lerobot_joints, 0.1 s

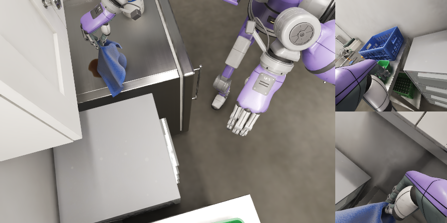R joints 126 84 -73 112 55 -87 60, 511 -463 209, 17 -12 -98, 78 -59 21, 0, tips 15 37 124, 21 50 125, 4 47 125, -12 47 122. L joints 142 26 -75 100 76 -99 71, 529 32 280, 0 0 -100, -100 0 0, 96, tips 15 12 123, 21 -106 124, 4 -106 125, -13 -107 122. Torso joints 350. Camera 813 10 865, -29 -22 -93, -50 87 -5
{"right_j1.pos": 126.4, "right_j2.pos": 83.9, "right_j3.pos": -73.1, "right_j4.pos": 112.5, "right_j5.pos": 54.9, "right_j6.pos": -86.6, "right_j7.pos": 60.3, "right_grip.pos": 0, "right_thumb_x.pos": 14.9, "right_thumb_y.pos": 36.9, "right_thumb_z.pos": 123.6, "right_index_x.pos": 21.2, "right_index_y.pos": 49.8, "right_index_z.pos": 125.4, "right_middle_x.pos": 4.0, "right_middle_y.pos": 47.5, "right_middle_z.pos": 125.4, "right_ring_x.pos": -12.5, "right_ring_y.pos": 47.0, "right_ring_z.pos": 122.1, "left_j1.pos": 141.7, "left_j2.pos": 26.4, "left_j3.pos": -75.1, "left_j4.pos": 100.1, "left_j5.pos": 76.0, "left_j6.pos": -99.4, "left_j7.pos": 70.5, "left_grip.pos": 100, "left_thumb_x.pos": 15.0, "left_thumb_y.pos": 12.0, "left_thumb_z.pos": 123.1, "left_index_x.pos": 21.1, "left_index_y.pos": -105.7, "left_index_z.pos": 124.2, "left_middle_x.pos": 4.0, "left_middle_y.pos": -106.3, "left_middle_z.pos": 125.3, "left_ring_x.pos": -12.5, "left_ring_y.pos": -106.9, "left_ring_z.pos": 121.6, "t1.pos": 350.4}

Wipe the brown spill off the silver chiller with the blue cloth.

{"right_j1.pos": 126.5, "right_j2.pos": 83.9, "right_j3.pos": -73.1, "right_j4.pos": 112.4, "right_j5.pos": 54.8, "right_j6.pos": -86.6, "right_j7.pos": 60.3, "right_grip.pos": 0, "right_thumb_x.pos": 24.9, "right_thumb_y.pos": 89.3, "right_thumb_z.pos": 84.7, "right_index_x.pos": 17.3, "right_index_y.pos": 15.8, "right_index_z.pos": 103.3, "right_middle_x.pos": 6.0, "right_middle_y.pos": 30.4, "right_middle_z.pos": 113.6, "right_ring_x.pos": -12.4, "right_ring_y.pos": 47.4, "right_ring_z.pos": 122.0, "left_j1.pos": 141.7, "left_j2.pos": 26.5, "left_j3.pos": -75.1, "left_j4.pos": 100.1, "left_j5.pos": 76.0, "left_j6.pos": -99.4, "left_j7.pos": 70.5, "left_grip.pos": 100, "left_thumb_x.pos": 15.0, "left_thumb_y.pos": 12.0, "left_thumb_z.pos": 123.1, "left_index_x.pos": 21.1, "left_index_y.pos": -105.7, "left_index_z.pos": 124.2, "left_middle_x.pos": 4.0, "left_middle_y.pos": -106.3, "left_middle_z.pos": 125.3, "left_ring_x.pos": -12.5, "left_ring_y.pos": -106.9, "left_ring_z.pos": 121.6, "t1.pos": 350.4}
